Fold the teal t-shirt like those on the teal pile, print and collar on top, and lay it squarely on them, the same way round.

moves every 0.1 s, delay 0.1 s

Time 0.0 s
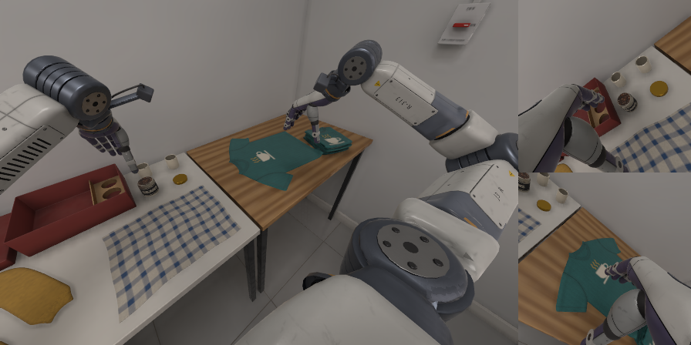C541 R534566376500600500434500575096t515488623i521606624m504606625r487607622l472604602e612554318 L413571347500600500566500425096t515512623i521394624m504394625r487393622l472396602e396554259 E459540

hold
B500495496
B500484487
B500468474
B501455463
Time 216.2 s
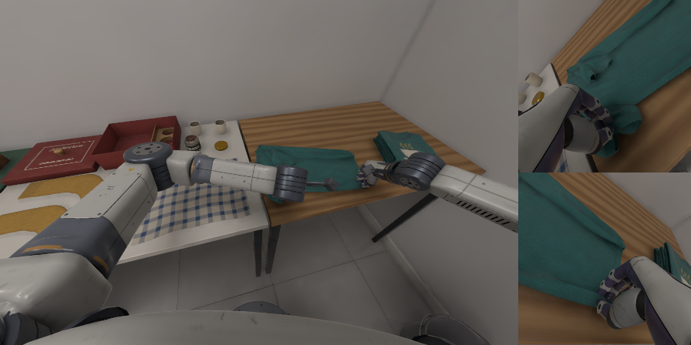C549 R595627350500600504508496600000t516543621i521558624m504558624r487555622l473557609e640566255 L522623338500600503498503400000t516456622i521443625m505444624r488446622l472445610e438577323 E504548

R500490504 L500478514500504500500
R500490505 L500479516500505500500e493482503
R501490507e499495506 L500479520500506500500e493484502
R501490508 L501478525500506500500e494484502
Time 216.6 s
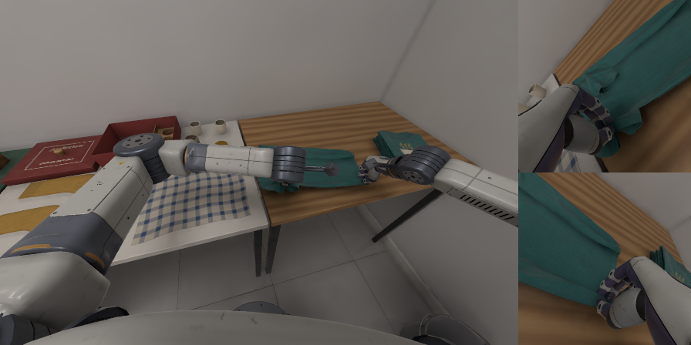C549 R595622351500600504508496600000t516543621i521558624m504558624r487555622l473557609e640565256 L522614343500600503491503400000t516456622i521443625m504445624r488447622l472445610e436571325 E504548

R501490510 L501480530500506499500
R501492511 L501483533500507499500
R501494512 L501488533500507500500
R501496512 L501492534501507500500
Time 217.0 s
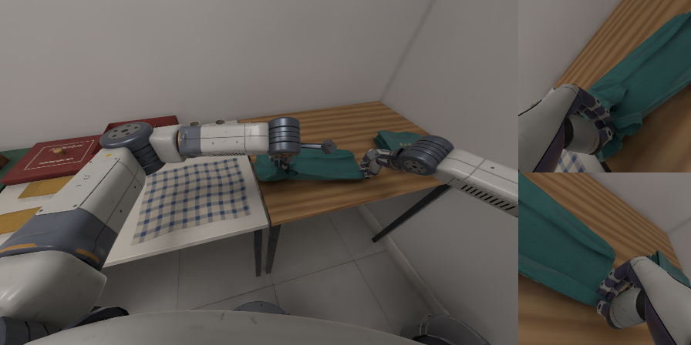C549 R595618355500600504508496600000t516543621i521558624m504558624r487555622l473557609e639563259 L522606354501600503483503402000t516456622i521443625m504445624r488447622l472445610e434565325 E504548

R501498512 L501498534501507500500
R501501512 L501504534500507500500
R501504512 L501511532500507500500e502502500
R502507511 L501515531500507499500e502503500
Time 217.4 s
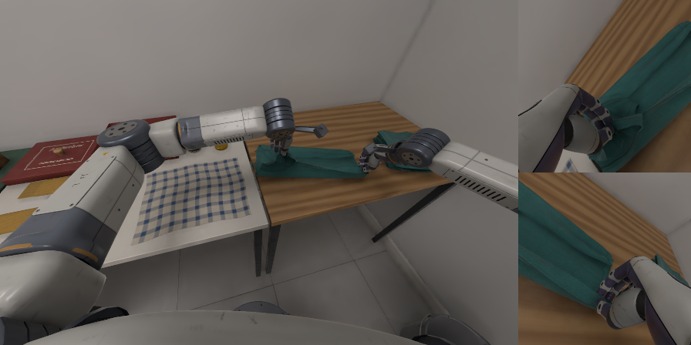C549 R595617360500600504508496600000t516543621i521558624m504558624r487555622l473557609e638564263 L523604368500600503473503404000t516456622i521443625m504445624r488447622l472445610e434565325 E504548

R501508510 L500517527501507499500
R501508509 L500518523501506499500
R501508508 L500519519501505500500
R500509507 L500520515500504500500
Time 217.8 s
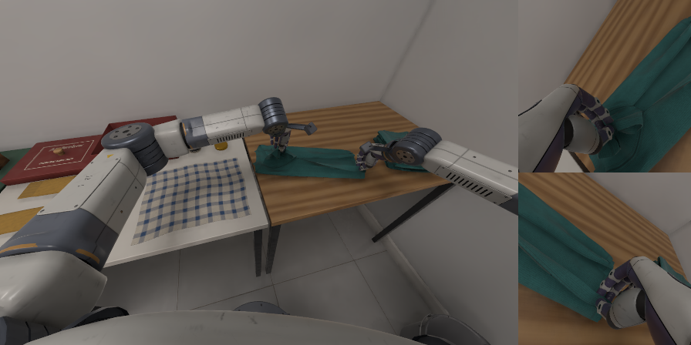C549 R596620364500600503508497600000t516543621i521558624m504558624r487555622l473557609e636565266 L523611379501600503464503407000t516456622i521443625m504445624r488447622l472445610e435567325 E504548

R500510506 L500521512500504500500
R501511505 L500521509500504500500
R500510504 L500519507501503500500
R500509503 L500517505
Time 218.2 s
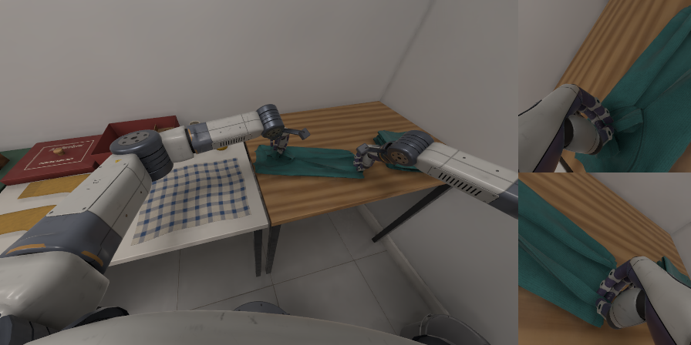C549 R596624366500600503508497600000t516543621i521558624m504558624r487555622l473557609e635567268 L523619384501600503459503409000t516456622i521443625m504445624r488447622l472445610e436571325 E504548

R500505502 L500510503500501500500
hold
hold
hold
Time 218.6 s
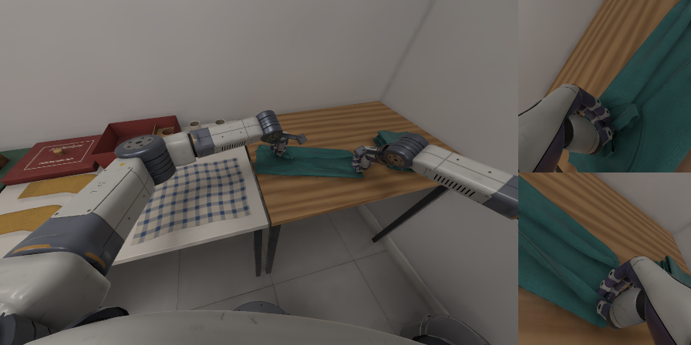C549 R596626367500600503508497600000t516543621i521558624m504558624r487555622l473557609e635568269 L523623386501600503457503410000t516456622i521443625m504445624r488447622l472445610e437573324 E504548

hold
R501500502506500499500t500506498m500498500 L499501502505500498500t500492497m500501500l500499500
R501500503512500499500t500505499i500495499m500499500 L499502504509500495500t499500500i500502499m500497501r500495500l500495500
R500499505515500499500t500501500i500498499m500501500r500502500l500502500 L499502507511500494500t499511502i500495500m500493501r500491500l500493500
